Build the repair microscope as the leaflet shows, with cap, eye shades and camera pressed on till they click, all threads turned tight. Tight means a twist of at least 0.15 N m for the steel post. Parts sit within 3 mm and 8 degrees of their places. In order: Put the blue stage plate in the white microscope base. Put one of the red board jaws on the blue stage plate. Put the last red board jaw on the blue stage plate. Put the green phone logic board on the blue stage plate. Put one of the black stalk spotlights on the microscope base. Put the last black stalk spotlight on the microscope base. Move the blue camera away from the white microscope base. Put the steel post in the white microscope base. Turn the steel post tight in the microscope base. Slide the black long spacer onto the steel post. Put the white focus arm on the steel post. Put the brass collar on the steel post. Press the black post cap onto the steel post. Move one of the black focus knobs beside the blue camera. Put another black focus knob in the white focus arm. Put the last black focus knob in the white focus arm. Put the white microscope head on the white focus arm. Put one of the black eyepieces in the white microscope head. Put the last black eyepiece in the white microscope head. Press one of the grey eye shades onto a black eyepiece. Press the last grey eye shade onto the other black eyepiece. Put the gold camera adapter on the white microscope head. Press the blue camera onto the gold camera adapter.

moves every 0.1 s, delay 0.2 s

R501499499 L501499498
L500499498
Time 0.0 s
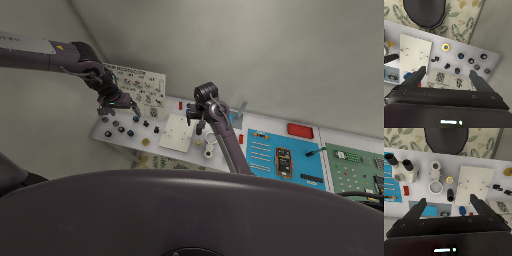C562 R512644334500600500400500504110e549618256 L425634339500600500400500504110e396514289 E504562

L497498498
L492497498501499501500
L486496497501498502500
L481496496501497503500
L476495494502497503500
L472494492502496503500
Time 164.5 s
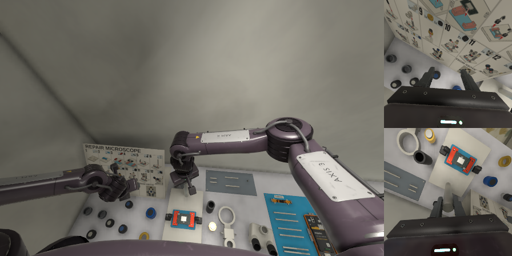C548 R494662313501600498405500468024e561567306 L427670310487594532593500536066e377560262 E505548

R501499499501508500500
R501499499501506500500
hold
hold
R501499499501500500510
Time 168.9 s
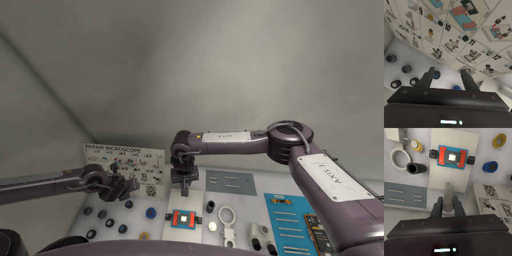C548 R494662313500600498401500483024e562568306 L427670310487594532593500536066e377560261 E505548

R501499499500497500500
R501499499500481500500
R501499499500463500500
R501499498500455500500
R501500498500454500500e493485503
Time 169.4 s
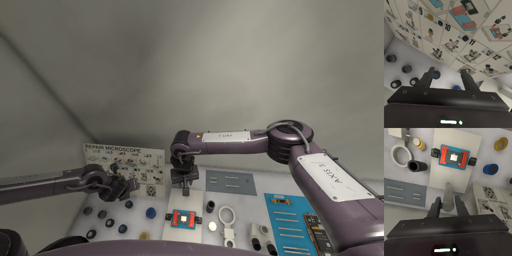C548 R494662314501600499407500464034e561566306 L427670310487594532593500536066e376560262 E505548

R501499499500454500500
R501499499500457500500
R502499499500474500500
R501499499500491500500
hold
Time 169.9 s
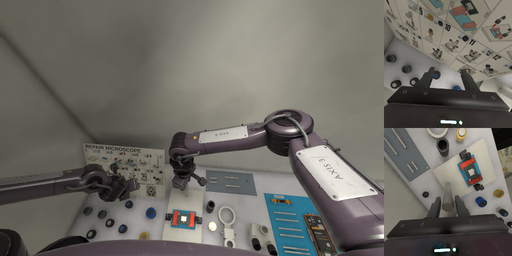C548 R494662313502600499465500406034e558559307 L427670310487594532593500536066e377560262 E505548

hold
R501500499500500500466
hold
hold
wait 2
R502499499
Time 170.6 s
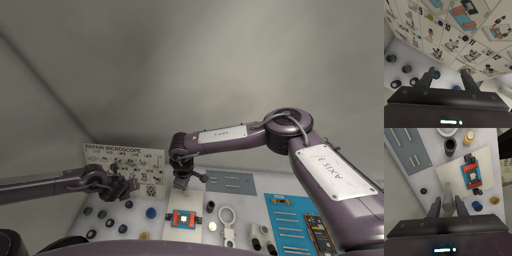C548 R494662313502600499466500406026e558559307 L427670310487594532593500536066e377560262 E505548

R502499499501504500500
R501499499501521500500e502504499
R501499499501539500500
R501499499501547500500
R501499499501547501500e505513497
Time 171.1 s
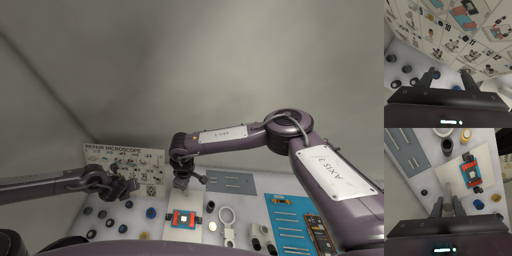C548 R494662313502600499440500420024e559562307 L427670310487594532593500536066e377560262 E505548

R501499499501540500500
R501499499500530500500
R501499500500522500500
R501499500500515500500
R501499500501511500500
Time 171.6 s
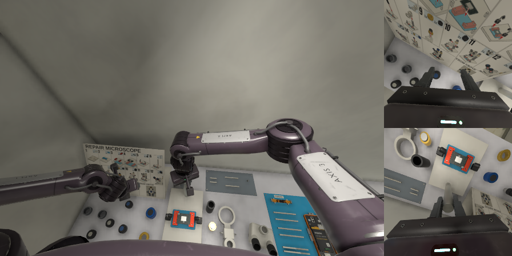C548 R494662313500600498405500469024e562567306 L427670310487594532593500536066e377560262 E505548

R501499499501507500500
R501499499501504500500
hold
R501499499500502500500
hold
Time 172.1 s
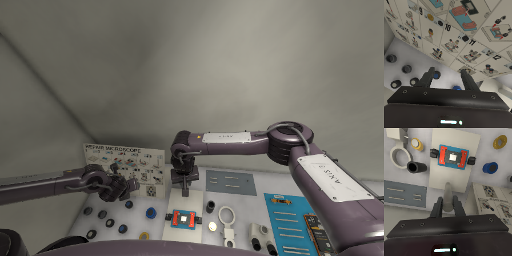C548 R494662313500600499402500481024e562568306 L427670310487594532593500536066e377561262 E505548

R501499499500501500533
hold
hold
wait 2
R501499498500501500500
hold
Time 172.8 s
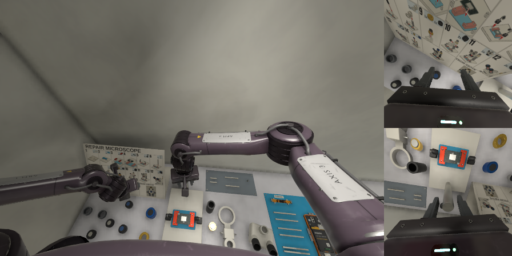C548 R494662313500600499402500482057e562568306 L427670310487594532593500536066e377561262 E505548

hold
R501499499
R501493499
R501484499
R501473499e501482504
R501467499501498500500e499470506
